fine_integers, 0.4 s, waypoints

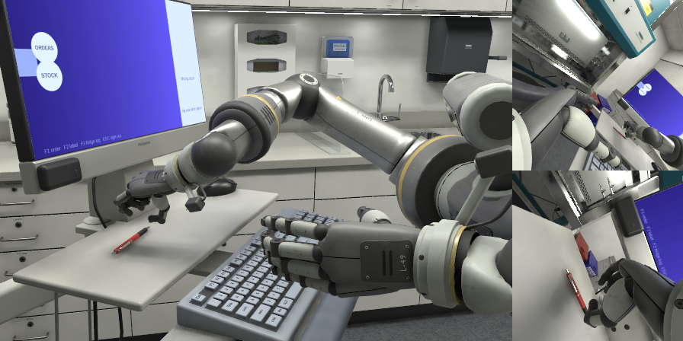R 763 -235 1080, 18 -45 -87, 94 -18 28, 16, tips 14 20 91, 14 60 92, 5 36 62, -8 34 56, -18 33 50. L 581 206 1220, 8 -99 -10, -100 -8 5, 81, tips 13 10 103, 18 -89 104, 3 -89 105, -11 -90 102, -24 -88 86. Camera 733 631 1382, -20 -95 -24, -98 21 0
76261,-23453,107952,20935,16242,-1914,1587,1381,1962,9057,1400,5972,9151,475,3645,6233,-847,3410,5577,-1774,3272,5030,58061,20634,122026,13644,-12013,11779,8060,1260,1028,10332,1775,-8898,10427,333,-8947,10526,-1057,-9014,10209,-2359,-8787,8574

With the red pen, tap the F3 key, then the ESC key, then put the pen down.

78198,-26921,105810,19124,17430,-6549,1586,1357,1916,9068,1398,5985,9156,473,3647,6244,-851,3418,5577,-1743,3272,5040,58025,20630,122035,13640,-12011,11780,8060,1260,1028,10332,1776,-8898,10428,333,-8947,10526,-1057,-9014,10208,-2360,-8787,8574
